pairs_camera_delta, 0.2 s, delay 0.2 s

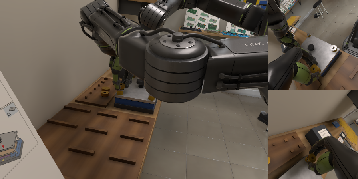R -2 -76 910, -10 93 36, -26 -37 89, 20, tips 13 28 124, 24 63 125, 6 64 124, -10 41 57, -22 42 52. L -38 -16 740, -9 93 35, -54 25 -81, 19, tips 16 -28 124, 24 -62 125, 6 -63 125, -10 -42 56, -22 -42 51. Base. Camera 327, 10 -93 -35

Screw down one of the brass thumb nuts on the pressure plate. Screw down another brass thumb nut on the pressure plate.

R: position x=-1 y=-1 z=+0 rotation rx=-0.6 ry=+6.9 rz=+2.6 grip=+10 thumb thumb_x=+1 thumb_y=-5 thumb_z=+0 index index_x=+0 index_y=+5 index_z=+0 middle middle_x=+0 middle_y=+5 middle_z=+1 ring ring_x=+0 ring_y=+0 ring_z=+0 little little_x=+1 little_y=+0 little_z=+0 | L: position x=-1 y=+0 z=+1 rotation rx=-0.4 ry=+6.8 rz=+2.9 grip=+10 thumb thumb_x=+0 thumb_y=+6 thumb_z=+0 index index_x=+0 index_y=-7 index_z=+0 middle middle_x=+0 middle_y=-6 middle_z=+0 ring ring_x=+0 ring_y=+1 ring_z=+1 little little_x=+0 little_y=+0 little_z=+1 | base forward=+0 left=+0 turn_left=+0.0
